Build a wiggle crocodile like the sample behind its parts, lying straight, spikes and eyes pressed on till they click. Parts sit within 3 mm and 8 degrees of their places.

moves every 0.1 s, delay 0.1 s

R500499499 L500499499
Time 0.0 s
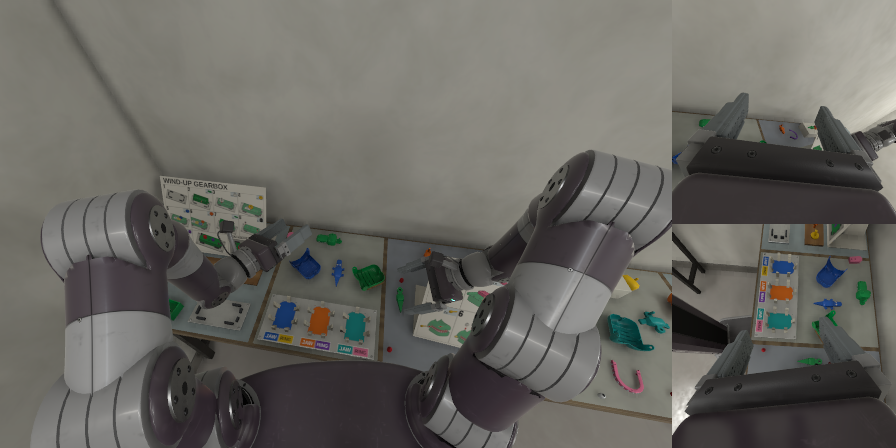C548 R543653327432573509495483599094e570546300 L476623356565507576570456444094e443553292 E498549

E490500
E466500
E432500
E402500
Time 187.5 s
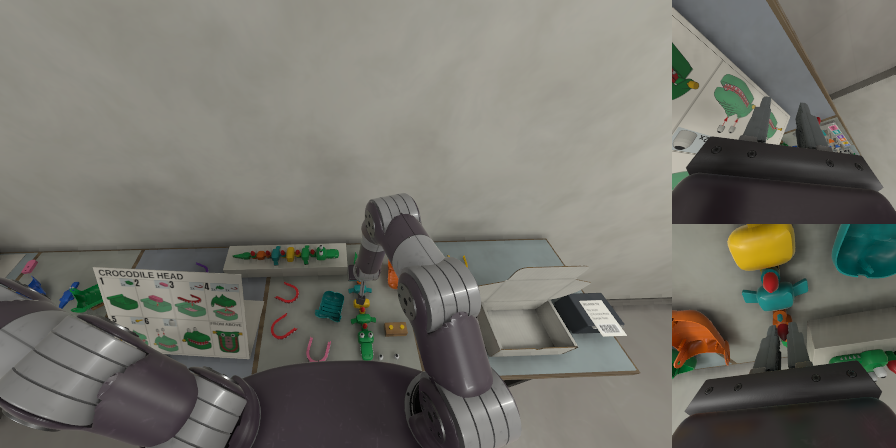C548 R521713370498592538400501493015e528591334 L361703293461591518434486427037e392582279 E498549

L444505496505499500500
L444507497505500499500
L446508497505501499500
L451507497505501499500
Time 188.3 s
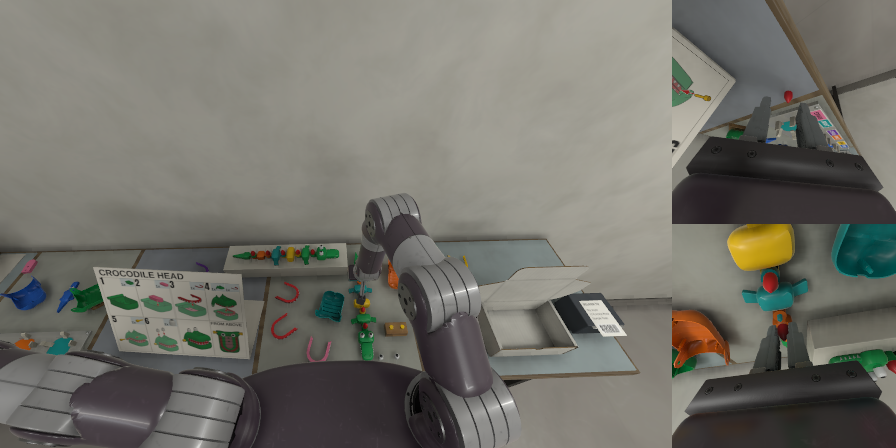C548 R522713370498592538400501493015e528591334 L320710291465589530433498426037e375599268 E498549

L495500500
hold
hold
hold
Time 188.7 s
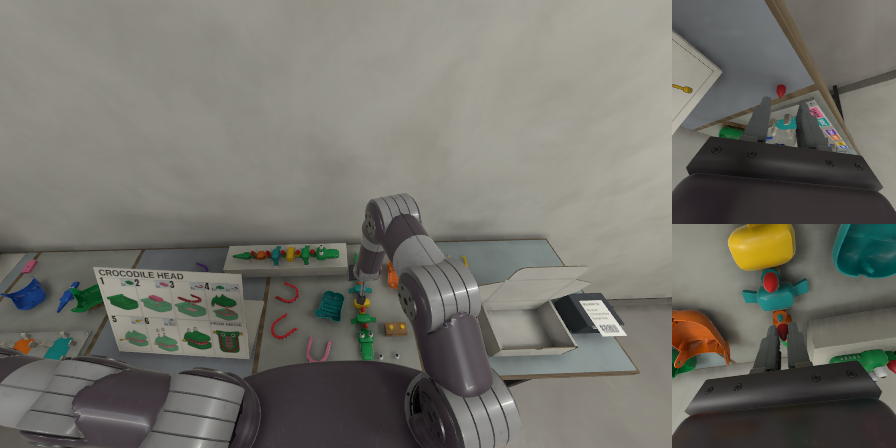C548 R522713370498592538400501493015e528591334 L314711291466588531433500426037e374603267 E498549

hold
hold
R502499500 L503498499
R503499500 L504498499
hold
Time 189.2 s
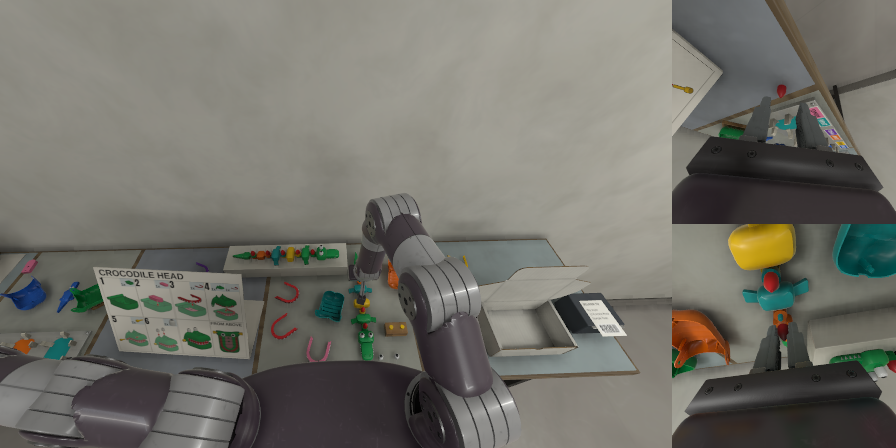C548 R522713370498592538400501493015e528591334 L314711291465588531433500426037e375603267 E498549

hold
hold
R501501499
R502503499
R503505499
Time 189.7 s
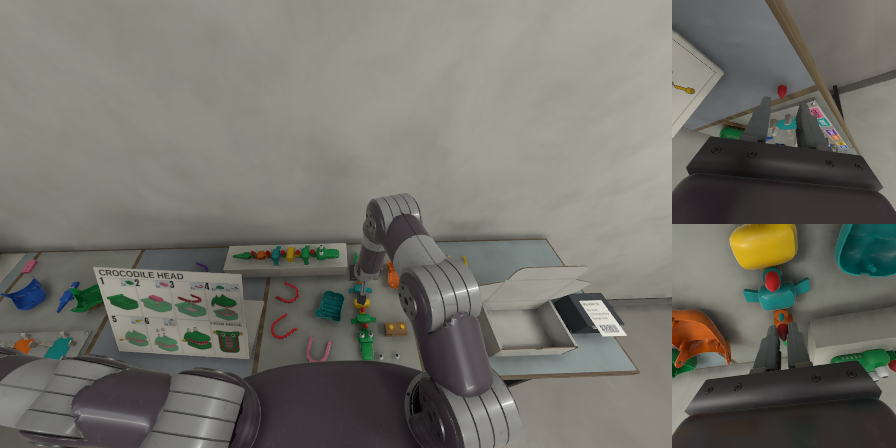C548 R522713370498592538400501493015e529591334 L315711291465588531433500426037e375603267 E498549

R502506499
R502506499500501500500
R501505499
R501505499
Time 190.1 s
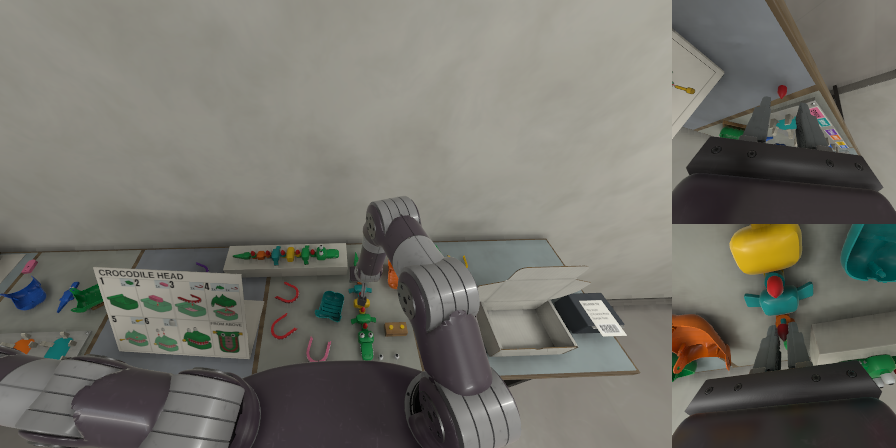C548 R523715370498592538400501493015e529594334 L315711291465588531433500426037e375603267 E498549

R501506499
R501505499
R501503499
hold
